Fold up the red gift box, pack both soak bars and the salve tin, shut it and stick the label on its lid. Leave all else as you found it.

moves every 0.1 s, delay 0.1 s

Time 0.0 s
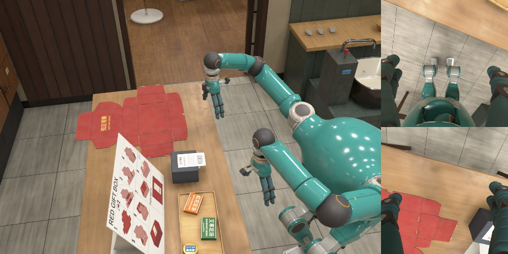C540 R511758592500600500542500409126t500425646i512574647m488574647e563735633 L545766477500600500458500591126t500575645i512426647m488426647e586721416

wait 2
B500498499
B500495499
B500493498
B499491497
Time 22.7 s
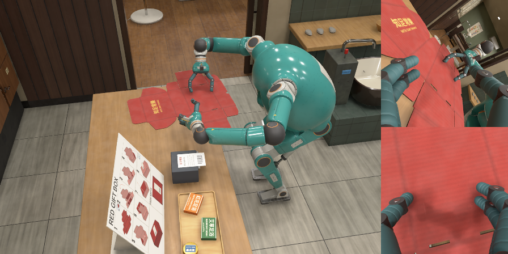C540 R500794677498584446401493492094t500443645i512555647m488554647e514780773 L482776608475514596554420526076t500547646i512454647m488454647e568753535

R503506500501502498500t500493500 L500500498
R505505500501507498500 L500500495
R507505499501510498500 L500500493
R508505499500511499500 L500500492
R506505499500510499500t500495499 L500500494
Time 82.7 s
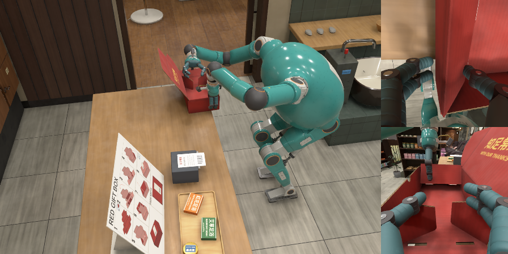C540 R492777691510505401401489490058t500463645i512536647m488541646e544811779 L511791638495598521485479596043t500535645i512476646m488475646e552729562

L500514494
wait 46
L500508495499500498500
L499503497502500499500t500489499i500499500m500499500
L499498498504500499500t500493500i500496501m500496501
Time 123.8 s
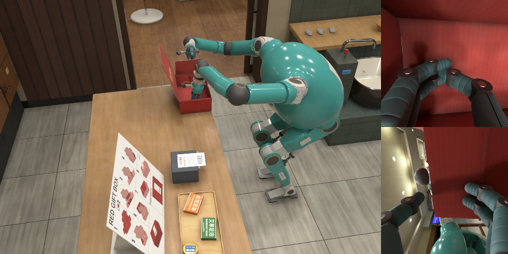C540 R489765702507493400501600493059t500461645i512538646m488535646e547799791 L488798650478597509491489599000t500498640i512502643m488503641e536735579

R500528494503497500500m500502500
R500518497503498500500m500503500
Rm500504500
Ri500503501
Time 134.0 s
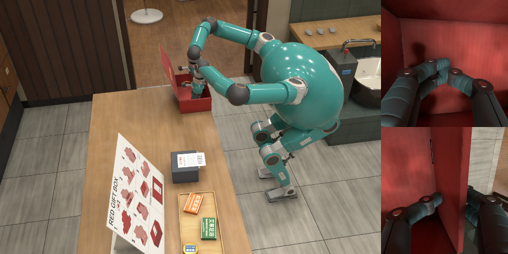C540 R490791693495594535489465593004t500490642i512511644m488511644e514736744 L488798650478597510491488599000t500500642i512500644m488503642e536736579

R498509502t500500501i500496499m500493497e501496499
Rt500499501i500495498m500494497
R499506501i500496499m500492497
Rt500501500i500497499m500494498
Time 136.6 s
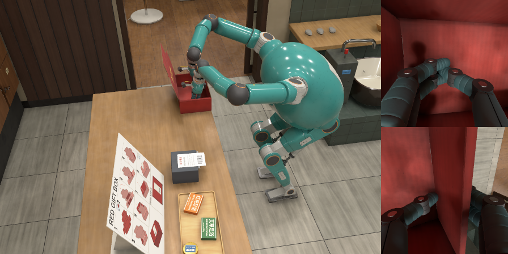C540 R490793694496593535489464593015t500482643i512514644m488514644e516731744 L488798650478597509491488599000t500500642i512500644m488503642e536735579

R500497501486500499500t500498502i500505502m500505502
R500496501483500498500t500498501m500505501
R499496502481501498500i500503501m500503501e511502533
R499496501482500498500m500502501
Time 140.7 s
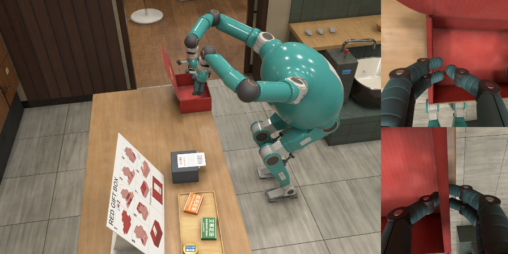C540 R490790694500600500488500599005t500489644i512511645m488511645e521733762 L493774639473596509492489599007t500513645i512488646m488489645e546726571

L508498480500500504500t500508501i500492501m500491501
L508498480500500503500t500507500i500492500m500492500e517499482
L507498480500500503500i500493500
L507498480500500503500t500506500i500493500m500494500
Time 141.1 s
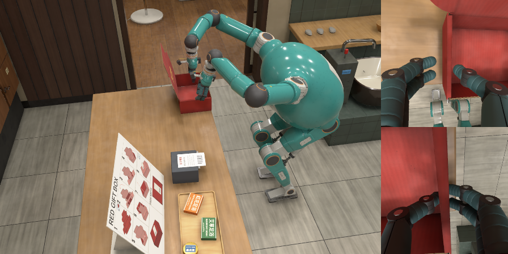C540 R490790694500600500488500599005t500489644i512511645m488511645e521733762 L496773631467594509493488599028t500523645i512478647m488478647e553726563

L508499479500499503500t500505500i500495500m500495500
L508499480500499503500t500507501i500493500m500493500
L508498480500500503500
L508498480500500503500t500507500i500493500m500493500
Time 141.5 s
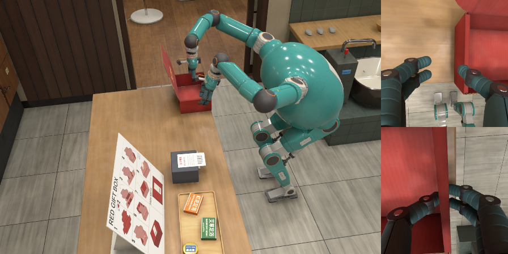C540 R490790694500600500488500599005t500489644i512511645m488511645e521734762 L500772622463592509492488599041t500530646i512471647m488471647e561727555

L508499480500500503500
L508499480500500503500t500507500i500493500m500493500
L508498480500500503500i500495500
L506498485500500503500t500503500
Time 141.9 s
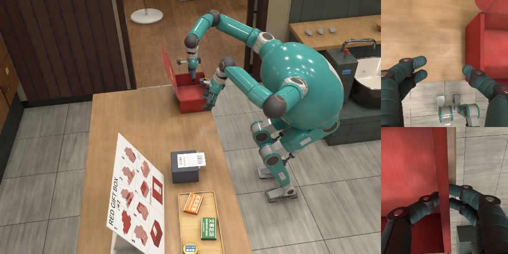C540 R490790694500600500488500599005t500489644i512511645m488511645e521734762 L504771613458590509493487599055t500537646i512465647m488465647e569730549

L503500493
hold
hold
hold
B500501500
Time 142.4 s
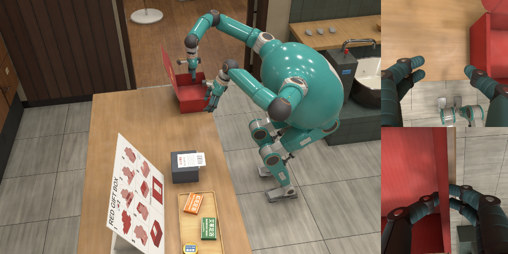C540 R490790694500600500488500599005t500489644i512511645m488511645e521734762 L505771610456590509493487599059t500539646i512463647m488462647e574731546

B501504500
B502509500
L499500499 B503514500
B504518500
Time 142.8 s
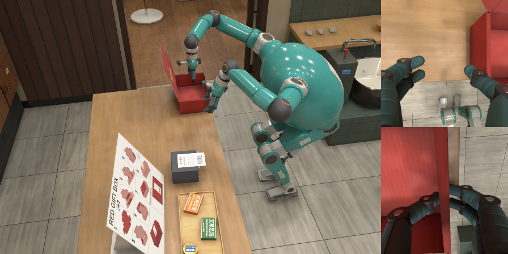C540 R489790692500600500488500599005t500489644i512511645m488511645e520734760 L505771608457590508493488599059t500539646i512463647m488462647e573731544

B505522500
B506526500
B507529500
B507531500
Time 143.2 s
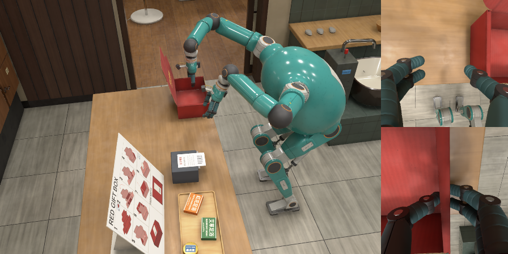C540 R488790681500600500488500599005t500489644i512511645m488511645e519734751 L503771598457590508493487599059t500539646i512463647m488462647e572731535

B507534499
B508536499
B508537500
B509537500
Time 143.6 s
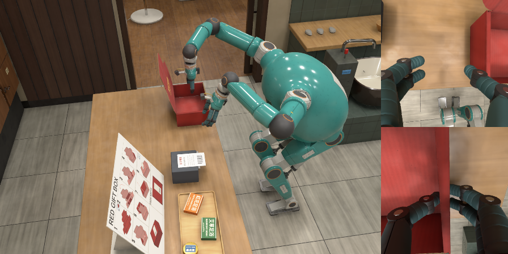C540 R487790666500600500488500599005t500489644i512511645m488511645e518734736 L502771583457590509494487599059t500539646i512462647m488462647e571731520

R500500500 B509537500
B508537500
B508536500
B508535500
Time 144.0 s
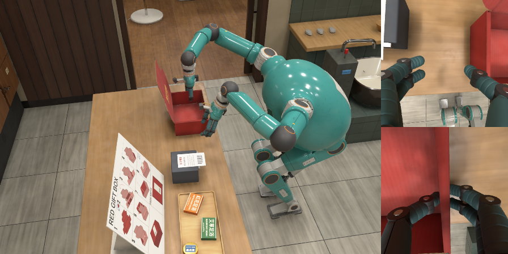C540 R485790650500600500488500599005t500489644i512511645m488511645e516733720 L500771566457590509494487599059t500539646i512462647m488462647e569731504

B507532500
B506529500
B506526500
B505523500
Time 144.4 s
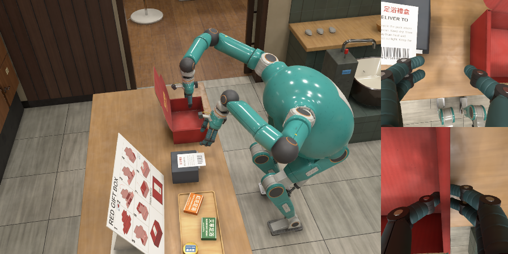C540 R484790636500600500488500599005t500489644i512511645m488511645e515734705 L499771552457590509494487599059t500539646i512462647m488462647e568731489

B504519499
B503514499
B502509500
B501505501
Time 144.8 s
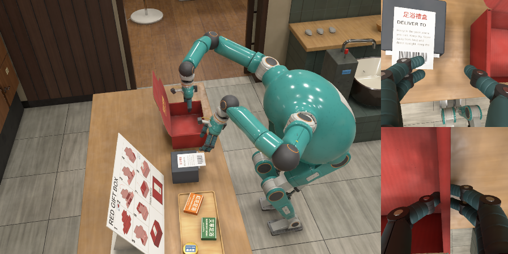C540 R483790628500600500489500599005t500489644i512511645m488511645e514734697 L498771545457590509494487599059t500539646i512462647m488462647e567731481

hold
hold
hold
hold
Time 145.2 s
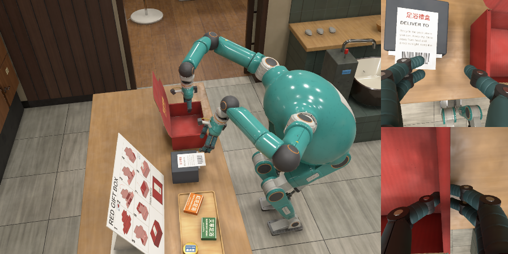C540 R483790628500600500488500599005t500489644i512511645m488511645e514734695 L498771544457590509494487599059t500539646i512462647m488462647e567731480

hold
Rt500513494i500489495m500490496
Rt500520489i500483492m500484493
R500499500t500516492i500487494m500487495
Rt500505498i500496499m500496499
Rt500499500i500501500m500501500
R500499500t500498500i500502500m500502500
Rt500497500i500503500m500503500
R500499500
hold
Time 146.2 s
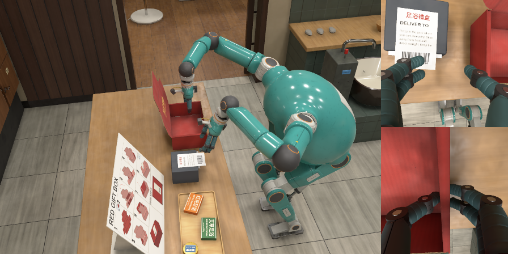C540 R483789628500600500488500599010t500486644i512513645m488513646e514733695 L498771544457590509494487599059t500539646i512462647m488462647e567731480

Rt500499500i500502500m500502500
Rt500494501i500505501m500506501
Rt500494501i500506501
R500499500t500494501m500505501
hold
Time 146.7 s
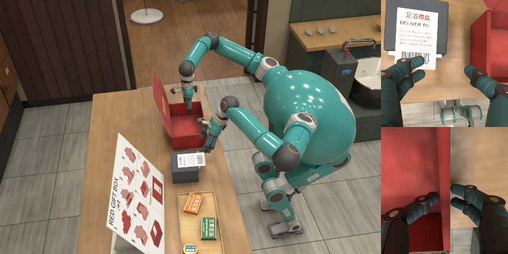C540 R483789628500600500488500599019t500481645i512518646m488518646e514733695 L498771544457590509494487599059t500539646i512462647m488462647e567731480

R500498500i500502500m500502500
R500488500
R500475500
R500465500
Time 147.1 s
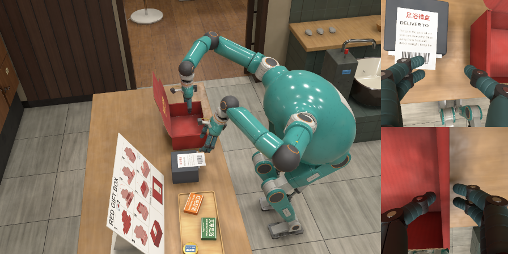C540 R483787628500600500488500599025t500478645i512521646m488520647e514733695 L498771544457590509494487599059t500539646i512462647m488462647e567731480

R501461504t500497500i500502500m500503500
R507466517
R513476531t500495500i500504500m500504500
R518489541i500504500m500504500e524496535
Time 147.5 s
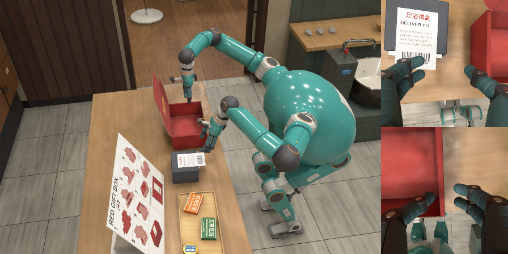C540 R484772631500600500488500599029t500476645i512522646m488522647e517728696 L498771544457590509494487599059t500539646i512462647m488462647e567731480

R519496545t500496500i500505500m500504500
R517499541m500503500
R514500532500500499500
R508501518
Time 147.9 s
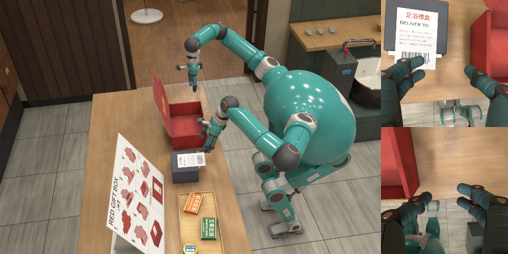C540 R491769649499600500488500599038t500472645i512527647m488527647e527728712 L498771544457590509494487599059t500539646i512462647m488462647e567731480

hold
hold
R500500500
R500499500 L500499500
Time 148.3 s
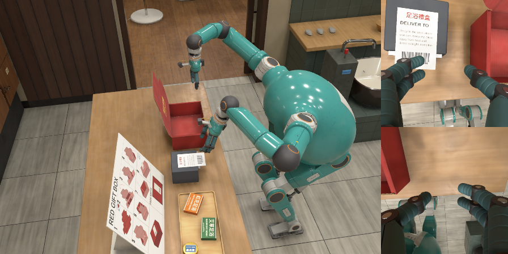C540 R493769654500600500488500599039t500471645i512528647m488527647e530729716 L498771544457590509494487599059t500539646i512462647m488462647e567731480

R500495500e497502500 L500495500e497502499
R500488500e495501500 L501488500e495502499
R500481500e495496499 L501481500e494498500
R501475500500500501500e495492497 L500475500500500501500e493495501
